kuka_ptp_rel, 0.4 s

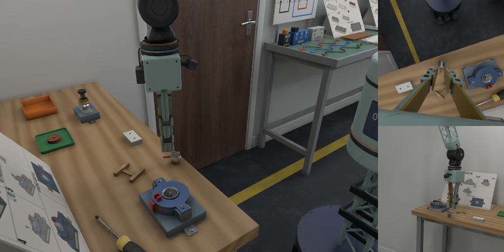R joints 21 47 106 1 27 4, 743 -272 78, 0 0 -100, 43 90 0, 24. Torso joints 225. Base. Camera 1042 317 487, -47 -74 -49, -84 54 -2

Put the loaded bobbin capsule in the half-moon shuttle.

PTP_REL {A1 -0.06, A2 -0.02, A3 0.47, A4 0.00, A5 -0.47, A6 -0.48}
